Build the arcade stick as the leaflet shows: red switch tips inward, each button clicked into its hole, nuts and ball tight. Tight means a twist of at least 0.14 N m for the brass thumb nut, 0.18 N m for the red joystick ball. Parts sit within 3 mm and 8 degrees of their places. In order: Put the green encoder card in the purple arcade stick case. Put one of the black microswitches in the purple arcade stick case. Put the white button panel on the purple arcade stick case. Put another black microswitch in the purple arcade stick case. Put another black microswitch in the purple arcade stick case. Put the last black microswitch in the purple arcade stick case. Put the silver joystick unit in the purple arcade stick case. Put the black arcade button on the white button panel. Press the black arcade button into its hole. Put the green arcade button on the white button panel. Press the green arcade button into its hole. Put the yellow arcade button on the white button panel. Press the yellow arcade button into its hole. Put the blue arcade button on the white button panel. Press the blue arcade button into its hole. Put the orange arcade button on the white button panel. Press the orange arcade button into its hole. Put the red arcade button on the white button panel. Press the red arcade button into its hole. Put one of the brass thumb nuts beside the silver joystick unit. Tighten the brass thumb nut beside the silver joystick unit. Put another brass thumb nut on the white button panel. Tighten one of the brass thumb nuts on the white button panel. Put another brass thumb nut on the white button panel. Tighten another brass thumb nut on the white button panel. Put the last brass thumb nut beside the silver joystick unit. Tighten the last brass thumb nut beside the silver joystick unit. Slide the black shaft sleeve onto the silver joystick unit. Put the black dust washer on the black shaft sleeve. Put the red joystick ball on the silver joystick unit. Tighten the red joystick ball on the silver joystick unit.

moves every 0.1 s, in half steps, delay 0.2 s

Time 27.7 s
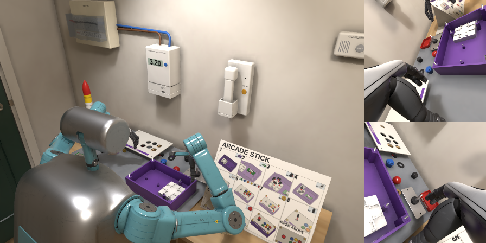C528 R514675473500600500521500598096t515488623i521606624m504606625e538680410 L427676524501600500402501481079t515500625i521407626m504406625e344672525

L427514526500474500500t500499499i500501499m500505500
L441510522500478500500i500503499m500505500e419454444
L458508516501484502500t500497500i500504500m500505500e464498468
L464510515499488503500t500497500i500502500m500501500e493542485
L460510515500486500500t500490500i500506500m500503500e502560485
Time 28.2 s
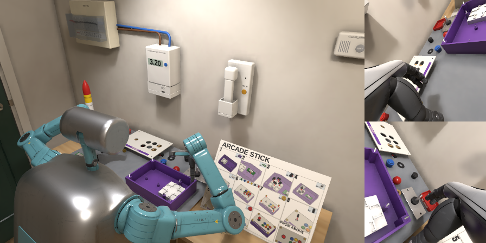C528 R514675473500600500521500598096t515488623i521606624m504606625e538679410 L408679530500600500409500459064t516493624i521414625m504414625e323664511

L446512519500480500500t500496500i500504500m500504500e503574477
L431516525501476502500t500498500i500502500m500502500e506578471
L424520529499474503500t500490499i500507500m500505500
L424522529499472503500t500497500i500504500e495554461
L423522528499472503500t500496500i500505500m500505500e482532455
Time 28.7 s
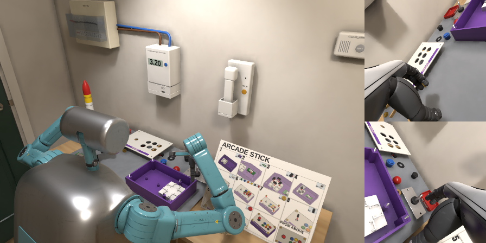C528 R514675473500600500521500598096t515488623i521606624m504606625e538679410 L393683536501600500418501443052t516485624i521419625m504418625e323684504

L423522528499472503500t499497500i500505500m500505500e473518451
L423522528501472502500m500505500e472512449
L426524528501472502500t500497500i500505500m500505500e477512453
L428528527499474503500t500497500i500505500m500505500
L431532525499476503500t500497500m500505500
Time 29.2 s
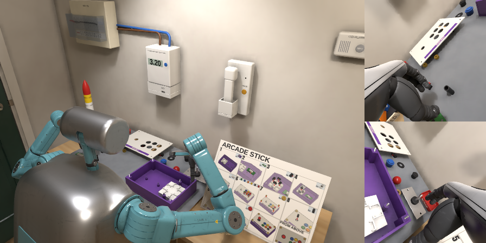C528 R514675473500600500521500598096t515488623i521606624m504606625e538680410 L375688543501600500433500425038t515479624i521427625m504425625e318690491

L449536519500482500500t500496500m500504500
L470534511500488500500i500503500m500501500
L487524506t500500501i500501500m500501500
L497510502501498502500t500498500i500502500m500502500
Lt500499500i500499500m500501500
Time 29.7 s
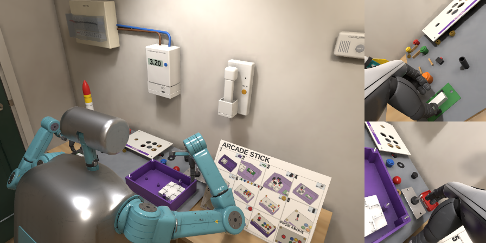C528 R514675473500600500521500598096t515488623i521606624m504606625e538680410 L361697547501600499447499415029t515475624i521432625m504431625e318697484

hold
hold
L503512498
L508524498
L506530499500498500500
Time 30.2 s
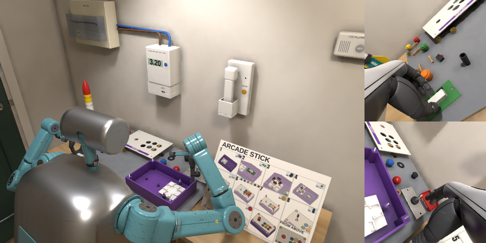C528 R514675473500600500521500598096t515488623i521606624m504606625e538680410 L361698548500600500447500415028t515475624i521432625m504432625e318697483

L502526499
L502516499
L500506500
hold
Lt500498500i500502500m500502500
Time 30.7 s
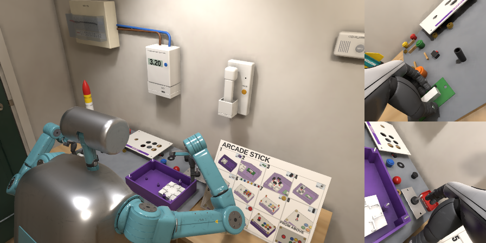C528 R514675473500600500521500598096t515488623i521606624m504606625e538680410 L362704547500600500448500415028t515475624i521432625m504432625e319700480

Lt500495500i500505500m500505500
Lt500495500
Lt500495500i500505500m500505500
Lt500495500i500505500m500505500
Lt500495500i500505500m500505500
Lt500495500i500505500m500503500
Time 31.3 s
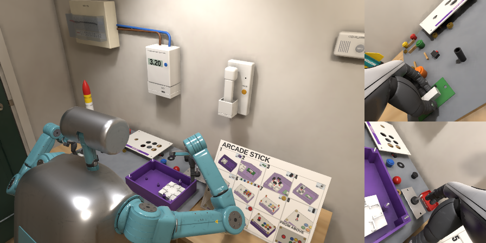C528 R514675473500600500521500598096t515488623i521606624m504606625e538680410 L362704547500600500448500415017t515470625i521437625m504438625e319700480

Lt500497499i500502499m500501499
Lt501491497i500505498m500503498
Lt501485495i500509497m500505498
Lt501484495i500510497m500506498
Lt501484495
Lm500506498
Li499510496
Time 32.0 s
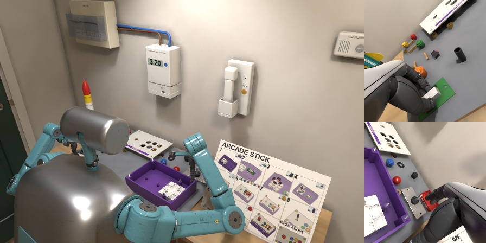C528 R514675473500600500521500598096t515488623i521606624m504606625e538680410 L362704547500600500448500415011t515466624i521441625m504440626e319700480

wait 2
Le514514503
Le530528510
Le540534516
Le541534517
L501498502e536526518
L505478501e503492521
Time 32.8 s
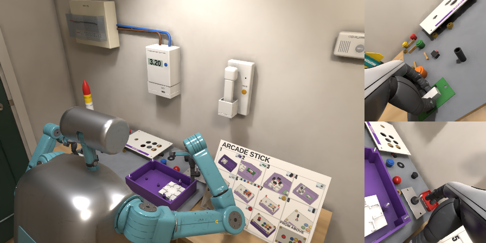C528 R514675473500600500521500598096t515488623i521606624m504606625e538679410 L362704547500600500448500415011t515466624i521441625m504440626e326706483

L516456500e472458526
L549450501500502500500e474446542
L584460503
L602470502500502500500
L608478498502504499500
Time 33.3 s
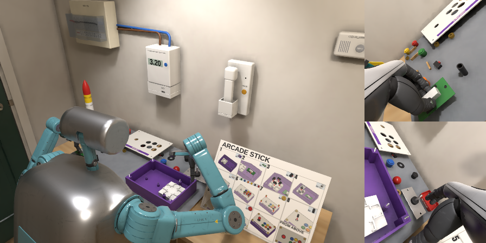C528 R514675473500600500521500598096t515488623i521606624m504606625e538679410 L372694548499600499447499415011t515467624i521441625m504440626e324698493

L610482492
L609484488501504497500
L597488483
L585490482
L584490480501502497500
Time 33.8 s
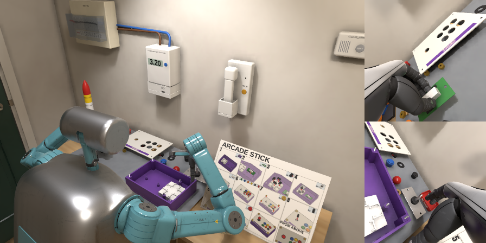C528 R514675473500600500521500598096t515488623i521606624m504606625e538679410 L400690546499600500445499417011t515467625i521441625m504440626e326679510

L594486474501504497500
L603484461e604508561
L602484452499504498500e600484554
L596484447499504498500e597470544
L592484440501504497500e595464538
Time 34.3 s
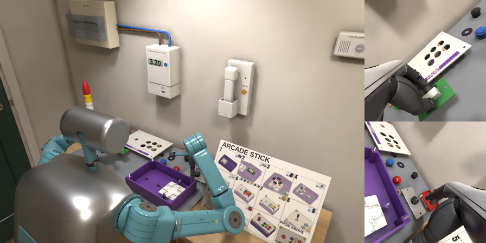C528 R514675473500600500521500598096t515488623i521606624m504606625e538679410 L425687537499600500443499418011t515467625i521441625m504440626e349676525

L586484434501504497500e595456529
L580486428500506500500e593450523
L576490421e595444515
L570498415499504498500e590442506
L564504412499504498500e587438497
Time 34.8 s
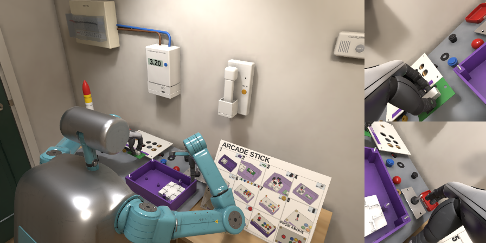C528 R514675473500600500521500598096t515488623i521606624m504606625e538680410 L447683519499600500440500420011t515467625i521441625m504440626e375663533

L557510409e589436488
L551520411497504499500e584436480
L542534419e573446477
L527542437499502498500e557458478
L515542458e536472483
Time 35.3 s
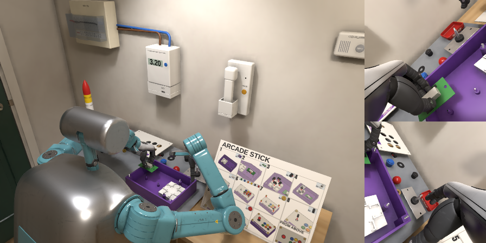C528 R514675473500600500521500598096t515488623i521606624m504606625e538679410 L462688496500600500438500422011t515467625i521441625m504440626e398647530

L508532479e521482488
L504516491
hold
hold
hold
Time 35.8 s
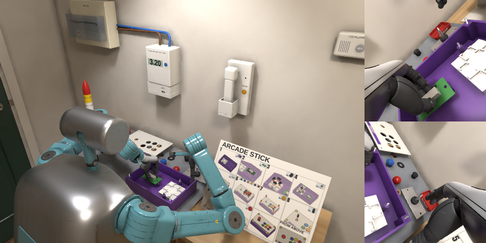C528 R514675473500600500521500598096t515488623i521606624m504606625e538679410 L465694490500600500438500422011t515467625i521441625m504440626e403643527

L502504499500502500500
L503508501
L503506501
L502504499
L500508500
L500514500
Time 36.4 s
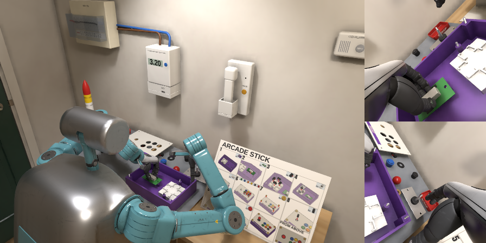C528 R514675473500600500521500598096t515488623i521606624m504606625e538679410 L465696490500600500437500422011t515467625i521441625m504440626e404644527

L500516500
L500514500
L500508500
hold
hold
